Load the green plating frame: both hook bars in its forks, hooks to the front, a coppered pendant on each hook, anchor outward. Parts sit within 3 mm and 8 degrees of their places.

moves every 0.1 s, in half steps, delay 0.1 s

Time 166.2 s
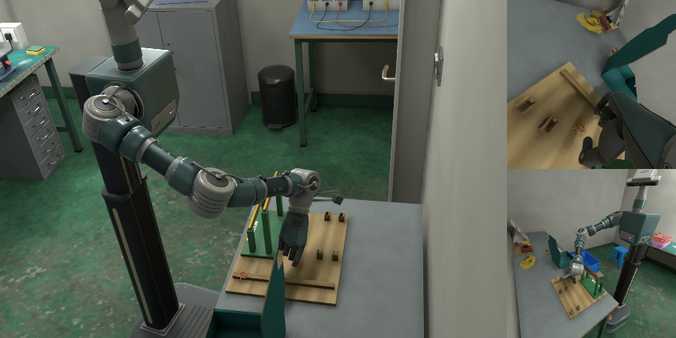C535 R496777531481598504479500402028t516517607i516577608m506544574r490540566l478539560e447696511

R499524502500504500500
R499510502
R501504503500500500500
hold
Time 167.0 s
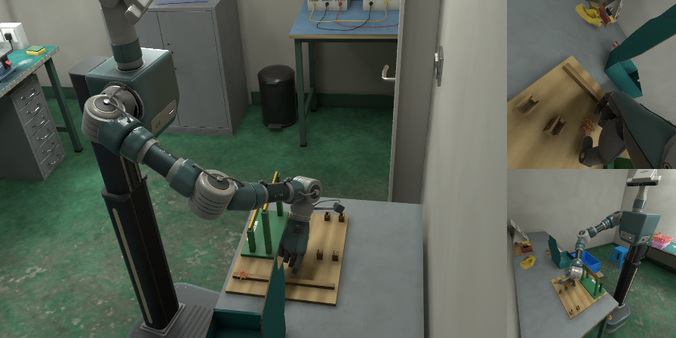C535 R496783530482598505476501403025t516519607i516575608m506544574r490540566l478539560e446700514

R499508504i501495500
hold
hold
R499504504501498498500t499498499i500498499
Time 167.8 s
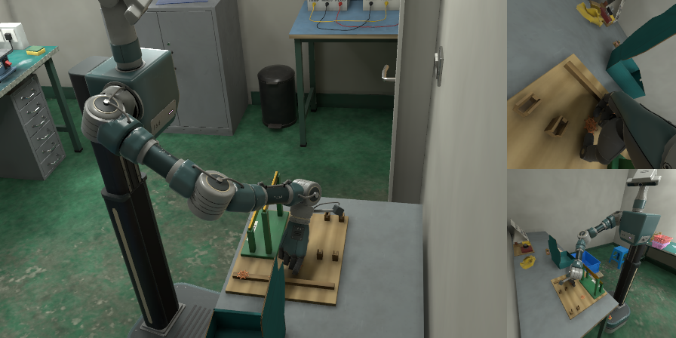C535 R496785530483598505477501403019t516523606i517570607m506544572r490540564l479539557e446701515

R499490504t502520492i503479491m500500497r500500497
R501472506500494500500t503519492i502481491m500500497r500500497l501501498
R500454507498486499500t502517492i502483492m500500497r500501497l500500498
R501436513498472499500t502515493i503485493m500500497l500500498e505460472
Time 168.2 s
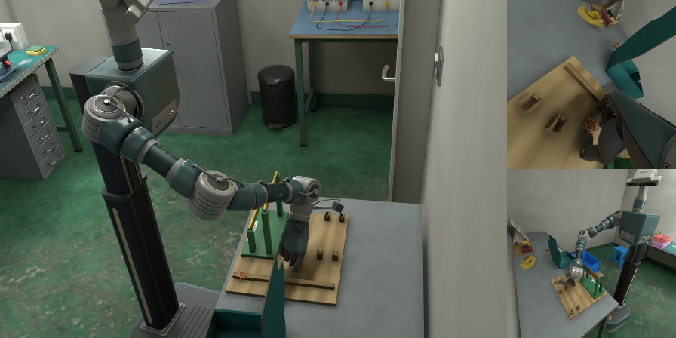C535 R497781531483598504479501402018t517523608i517569608m506544568r490540560l479540555e446700514

R502424518497458498500t501513494i503486494m500500497r500501497l500500498e506448467
R503416524496446499500t500512495i502488495m500500497l500501498e506442467
R503418527496440499500t500511496r500501498e503440468
R505418528494438498500t500510496i501490496m500501498l500501499
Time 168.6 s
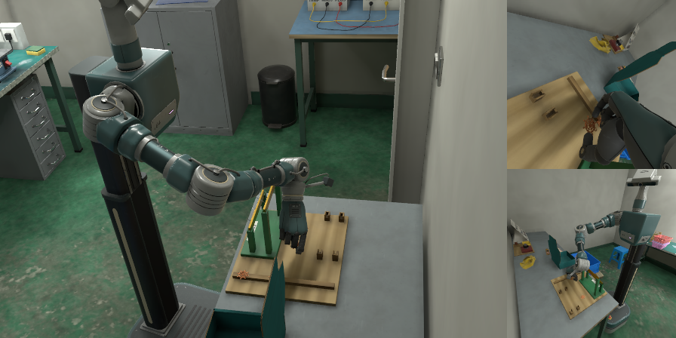C535 R497766534484599497511499401018t517523607i517569608m506544564r490541557l479540552e447690507

R503418527494438498500t500509496r500501499l500501499
R502418528492438497500i502491496r499501499
R503418527492438497500t500508497e497432476
R502418528489438498500e496428478
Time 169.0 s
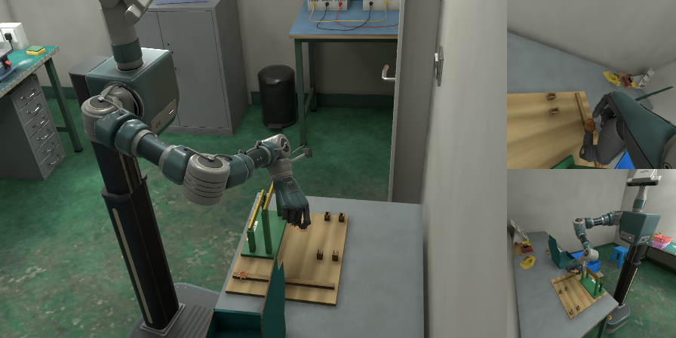C535 R498749539490598486552493415019t517523607i517569608m506545563r490542556l478541551e447678502

R501422530489438498500r500501500e494430481
R492436536492438502500i501491497
R482450541493438503500
R470468550495438504500
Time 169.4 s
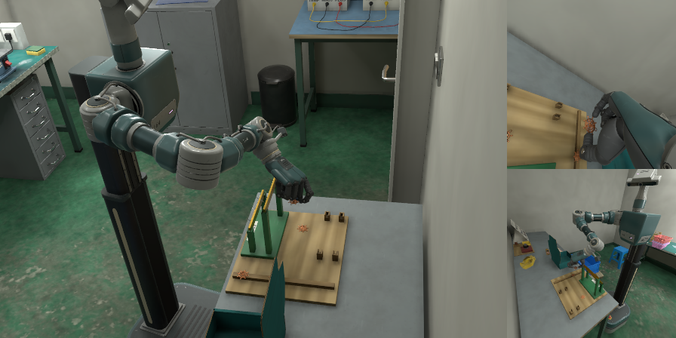C535 R498735544498597477583489446019t517523607i517569608m506545563r490543556l478541551e446664498

R461480556498438506500e484470484
R458488561500436507500e482472480
R456492560502436508500t500507497i501492496e481476482
R454494560502438508500e483480483
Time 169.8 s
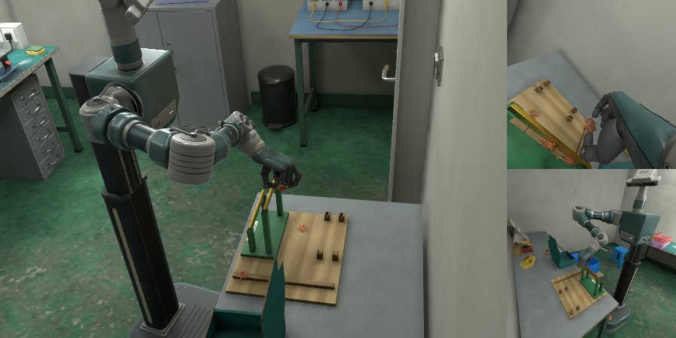C535 R490731555505597476599492488019t517523607i517569608m506545563r490543556l478541551e443658494

R452496562503438507500e483482483
R452496562503438507500e485484487
R454498560503438507500e486484488
R457504555499440502500e493490495
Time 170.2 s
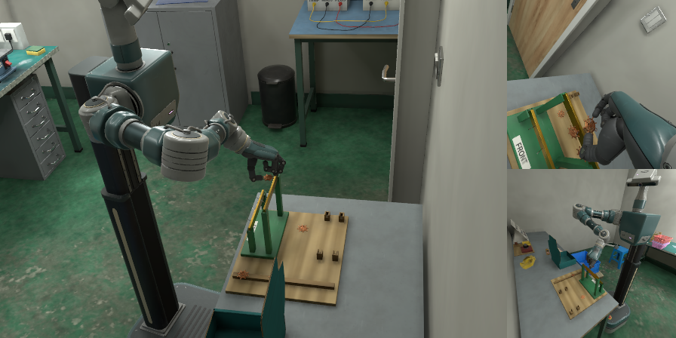C535 R481730567510598481595496531019t517523607i517569608m506545563r490543556l478541551e440654492

R459512549495444494500
R462524537489452480500t500508497i502491496
R466538528484458467500
R469546520480462459500
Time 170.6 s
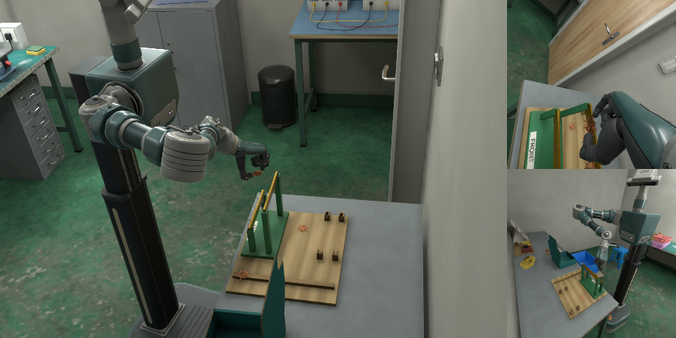C535 R473733575525595482576492564019t517523607i517569608m506545563r490543556l478541551e440655492

R473548518476466454500
R474548516474468453500e494602508
R474550516471468454500e470622498
R473550515469470454500e452628496
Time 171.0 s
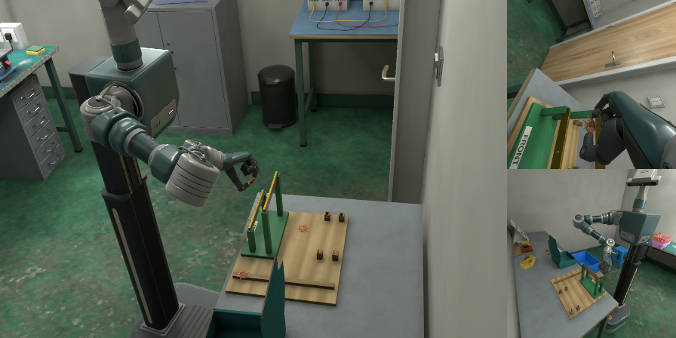C535 R469742578558578477554484582019t517523607i518569608m506545563r490543556l478541551e441672494

R475550515466472455500e442620499
R478552514463474455500e443604505
R484550513463478458500e447584507
R490544510469482467500e453562504
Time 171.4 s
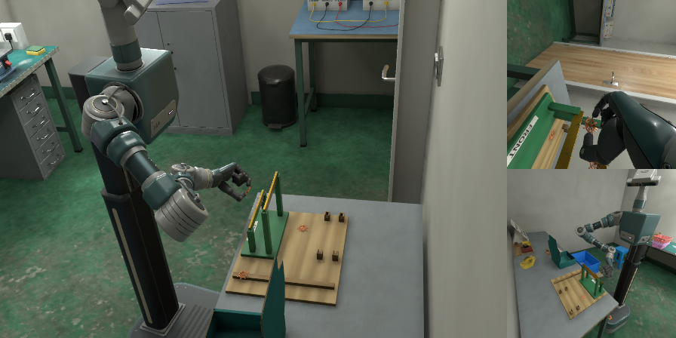C535 R465752581583550475533492594019t517523607i518569608m506545563r490543556l478541551e431696493

R501536506479488478500e461542500
R507524500489494488500e471524497
R510512500e479512495
hold
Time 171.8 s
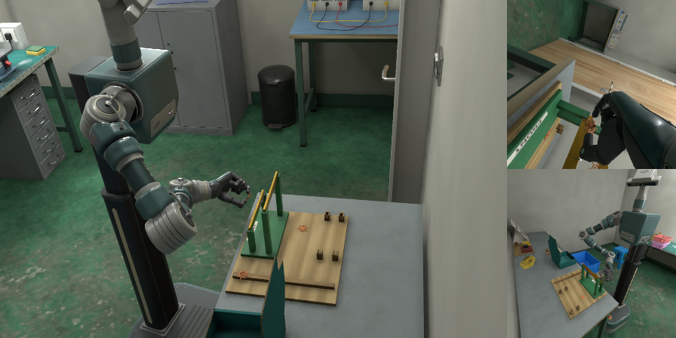C535 R466758581591534476526500597019t517523607i518569608m506545563r490543556l478541551e423706494

R501502503
R499500502
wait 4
R502502501e492502497
R503504502e486506495
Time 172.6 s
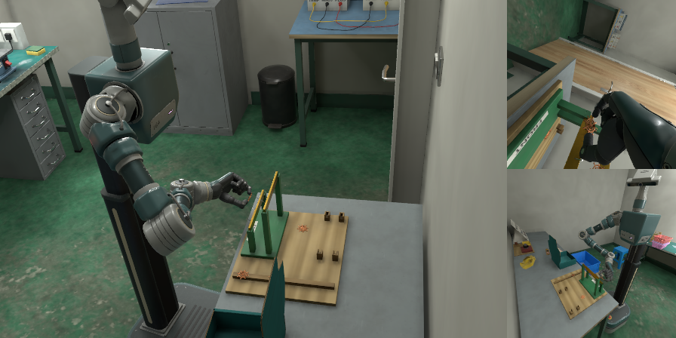C535 R467758581591534476526499597019t517523607i518569608m506545563r490543556l478541551e422707494

R506506502e482510495
R509506501e482508495
R510508500e483508496
R511508498e485506494
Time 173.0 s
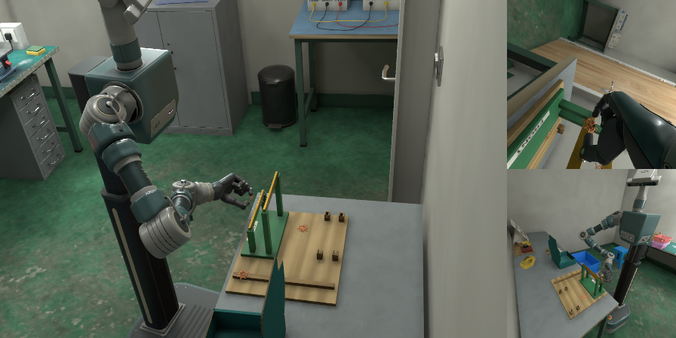C535 R468759581591534476526499597019t517523607i518569608m506545563r490543556l478541551e418709493

R514510497e486506495
R517512497e487506498
Re491504499
hold
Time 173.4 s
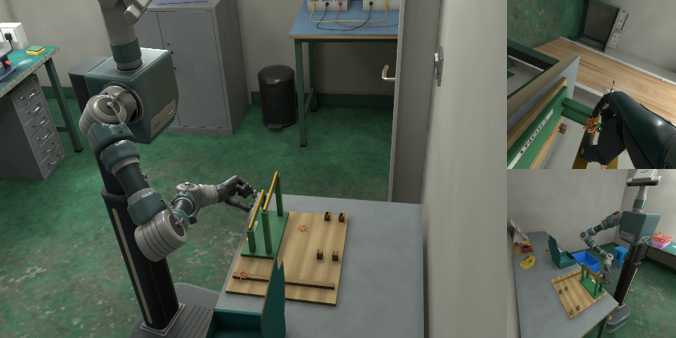C535 R471761580591534476526499596019t517523607i518569608m506545563r490543556l478541551e416710493

hold
R501502503t500506498i501493497
Rt500502499i500498499
R501502503t500499500i500501500
R501502503t500498500
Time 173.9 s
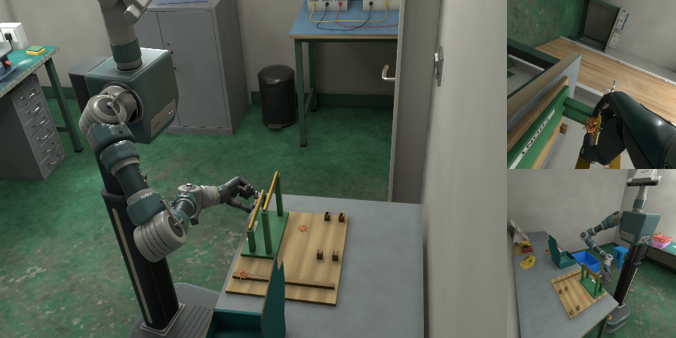C535 R472762580591534476526499597019t517523607i517569608m506545563r490543556l478541551e415711493

Rt500497500i500502500
R498500503t499495500i499506500m500499504r500499502l500499502
R495496504i499506500m500498507r500500504l501498505
R489492505i499505500m500498507r500499504l500499504
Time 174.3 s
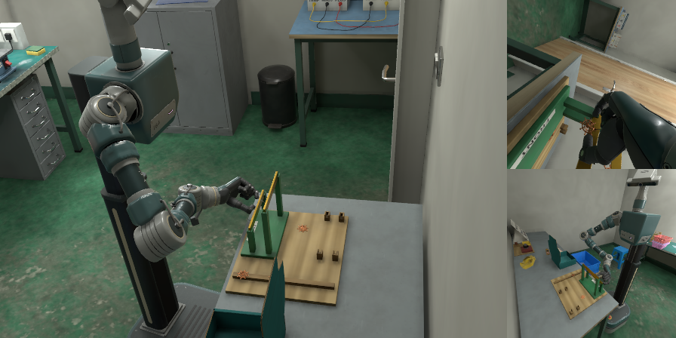C535 R472762580591534476526499597024t517520607i517572608m506545564r490543557l478541551e415711493

R480484508t500499500m500500506r500497504
R475474512501500503500m500501504r500497504l500500502
R483458517506502512500m500501503r500499505
R499442523511504522500e527476497
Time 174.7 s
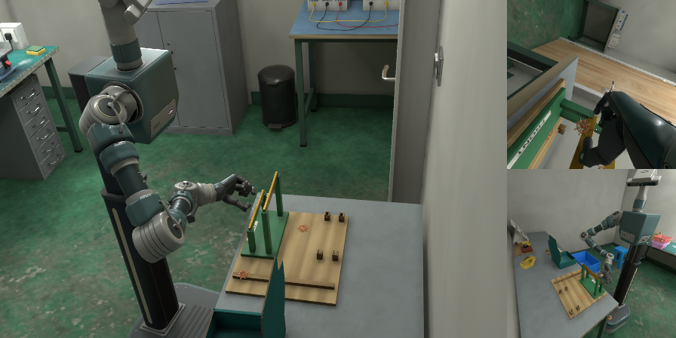C535 R468759581590535476526499597028t516517607i516577608m506543572r490540562l478540556e414711492

R519422532519508535500m500500501l501500502e555460504
R536408539524510546500e578444510
R549406538524510553500e587424511
R553416532522506556500l500500501e583404506
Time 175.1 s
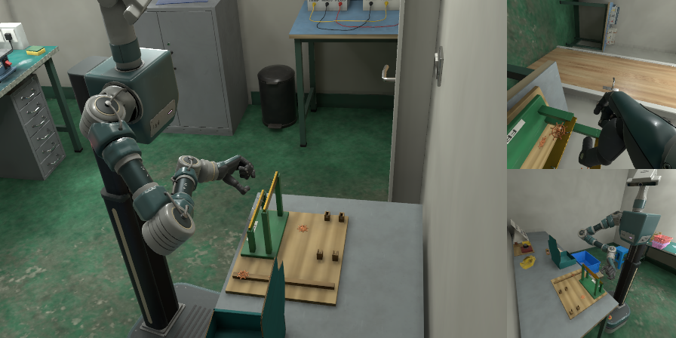C535 R471745586579557477531494595028t516517607i516577608m506544574r490540566l479540558e424704493

R563436512519502557500
R573456490516498555500
R579478470511492547500l501499501e522378481
R576496460507488539500e520378492
